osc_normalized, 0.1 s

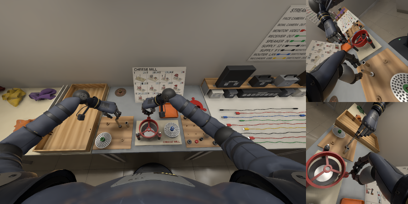R 473 30 1017, 3 2 -100, 17 98 2, 11, tips 15 33 124, 24 59 125, 6 57 125, -10 43 56, -22 42 51. L 441 251 1016, 0 0 -100, -4 100 0, 22, tips 15 -29 124, 23 -65 126, 6 -65 126, -10 -40 66, -22 -39 60. Base. Head 0 54. Camera 123 1 1624, 58 0 -81, 0 -100 0

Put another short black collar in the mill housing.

[0.001, -0.004, -0.028, 0.000, 0.000, 0.014, 1.00, 0.000, 0.000, 0.000, 0.000, 0.000, 0.000, 0.000, 0.000, 0.000, 0.000, 0.000, 0.000, 0.000, 0.000, 0.000, 0.000, 0.000, 0.000, 0.000, 0.000, 0.000, 0.55, 0.000, 0.000, 0.000, 0.000, 0.000, 0.000, 0.000, 0.000, 0.000, 0.000, 0.000, 0.000, 0.000, 0.000, 0.000, 0.000, 0.000, 0.000, 0.000, 0.000]
